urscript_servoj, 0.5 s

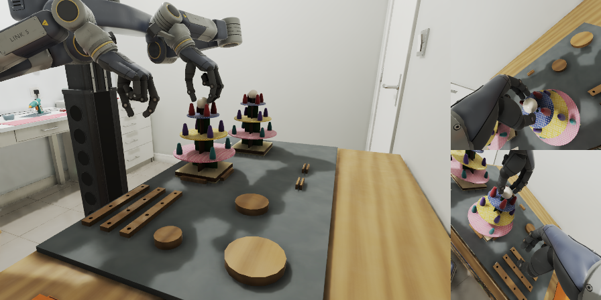R joints 98 76 -68 134 86 -79 12, 338 -274 220, 0 0 -100, 94 35 0, 23, tips 15 27 125, 23 65 125, 6 66 125, -10 41 66, -22 39 59. L joints -5 101 -87 94 64 -98 97, 423 -106 238, 0 0 -100, -100 -1 0, 38, tips 15 -20 124, 24 -73 125, 6 -73 125, -10 -41 64, -22 -39 59. Torso joints 560. Base. Camera 784 -797 326, -37 88 -30, 92 39 0
servoj([1.7171, 1.3262, -1.1904, 2.3354, 1.5087, -1.3804, 0.2176]) # right
rq_move(193) # right
set_thumb([0.015, 0.027, 0.125]) # right
set_index([0.023, 0.065, 0.125]) # right
set_middle([0.006, 0.066, 0.125]) # right
set_ring([-0.010, 0.041, 0.066]) # right
set_little([-0.022, 0.039, 0.059]) # right
servoj([-0.0927, 1.7577, -1.5108, 1.6325, 1.1187, -1.7090, 1.6852]) # left
rq_move(154) # left
set_thumb([0.015, -0.020, 0.124]) # left
set_index([0.024, -0.073, 0.125]) # left
set_middle([0.006, -0.073, 0.125]) # left
set_ring([-0.010, -0.041, 0.064]) # left
set_little([-0.022, -0.039, 0.059]) # left
set_torso([0.560])
set_base([0.000, 0.000, 0.0000])

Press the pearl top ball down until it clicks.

servoj([1.7151, 1.3268, -1.1912, 2.3372, 1.5066, -1.3801, 0.2212]) # right
rq_move(192) # right
set_thumb([0.015, 0.028, 0.125]) # right
set_little([-0.021, 0.039, 0.059]) # right
servoj([0.0837, 1.8259, -1.3701, 1.7713, 1.2101, -1.7328, 1.5629]) # left
rq_move(153) # left
set_thumb([0.015, -0.021, 0.124]) # left
set_ring([-0.010, -0.041, 0.066]) # left
set_base([0.000, 0.000, 0.0001])
